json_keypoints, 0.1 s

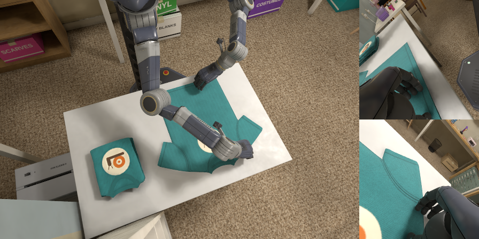R 618 -339 16, 6 -5 -100, 64 76 0, 43, tips 15 18 124, 21 76 125, 4 77 125, -12 73 122, -28 75 109. L 327 -95 16, 0 0 -100, 65 76 0, 42, tips 15 -19 124, 21 -76 125, 4 -76 125, -12 -74 122, -28 -76 109. Base. Camera 478 -675 922, -16 35 -92, 87 50 4
{"right": {"points": [611.4, -333.2, 135.3, 598.0, -363.2, 15.6, 638.9, -314.7, 15.7], "thumb": [15.1, 17.9, 124.4], "index": [21.1, 76.1, 125.3], "middle": [4.1, 76.6, 125.3], "ring": [-12.4, 73.1, 121.6], "little": [-27.6, 75.5, 109.0]}, "left": {"points": [326.6, -94.4, 135.6, 347.0, -71.1, 15.5, 306.6, -118.6, 15.7], "thumb": [15.1, -18.8, 124.1], "index": [20.9, -75.9, 125.3], "middle": [4.2, -76.4, 125.0], "ring": [-12.4, -73.7, 121.5], "little": [-27.5, -75.7, 109.1]}, "base": [0.0, 0.0, 0.000]}

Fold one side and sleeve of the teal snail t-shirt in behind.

{"right": {"points": [610.7, -332.9, 132.2, 603.7, -354.9, 12.5, 631.1, -322.3, 12.5], "thumb": [16.1, 33.9, 121.3], "index": [21.1, 67.1, 124.3], "middle": [4.1, 71.6, 124.3], "ring": [-12.4, 70.1, 121.6], "little": [-27.6, 72.5, 109.0]}, "left": {"points": [326.6, -94.8, 132.3, 340.9, -78.0, 12.4, 313.0, -110.7, 12.2], "thumb": [15.8, -32.4, 122.2], "index": [20.9, -68.6, 124.4], "middle": [4.2, -71.4, 124.0], "ring": [-12.5, -70.7, 121.5], "little": [-27.5, -72.9, 109.1]}}
